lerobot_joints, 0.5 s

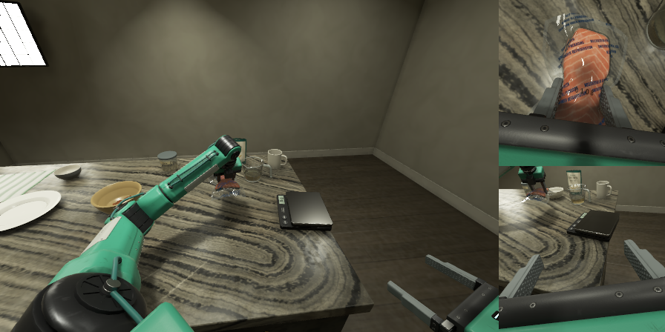R joints 20 20 -15 130 -118 66 -22, 521 -53 205, 46 86 -23, 89 -45 11, 110. L joints 40 58 -21 94 40 -104 -115, 613 588 130, 24 37 -90, 84 -54 0, 51. Torso joints 686. Camera 126 59 589, 68 55 -48, 63 -78 0
{"right_j1.pos": 20.2, "right_j2.pos": 20.4, "right_j3.pos": -15.5, "right_j4.pos": 130.4, "right_j5.pos": -117.7, "right_j6.pos": 65.6, "right_j7.pos": -22.2, "right_grip.pos": 100, "left_j1.pos": 40.3, "left_j2.pos": 58.0, "left_j3.pos": -20.9, "left_j4.pos": 94.3, "left_j5.pos": 39.9, "left_j6.pos": -104.0, "left_j7.pos": -115.2, "left_grip.pos": 46, "t1.pos": 685.6}

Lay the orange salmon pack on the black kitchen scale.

{"right_j1.pos": 20.3, "right_j2.pos": 20.4, "right_j3.pos": -15.5, "right_j4.pos": 130.6, "right_j5.pos": -117.7, "right_j6.pos": 65.7, "right_j7.pos": -22.1, "right_grip.pos": 100, "left_j1.pos": 48.7, "left_j2.pos": 48.0, "left_j3.pos": -28.4, "left_j4.pos": 94.9, "left_j5.pos": 38.2, "left_j6.pos": -104.1, "left_j7.pos": -123.6, "left_grip.pos": 44, "t1.pos": 684.7}
